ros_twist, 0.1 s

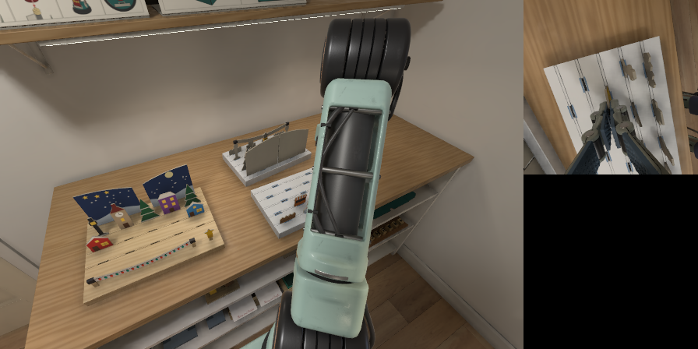R 430 -363 84, -1 0 -100, -100 -1 1, 2. Base. Head -27 43. Camera -6 98 636, 66 -33 -68, -45 -89 0

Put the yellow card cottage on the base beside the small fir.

twist: {linear: {x: 0.000, y: 0.000, z: 0.000}, angular: {x: 0.00, y: 0.00, z: 0.00}}
gripper: {position: 0.000}
cmd_vel: {linear: {x: 0.000, y: 0.000}, angular: {z: 0.00}}
head: {pan: 0.00, tilt: 0.00}
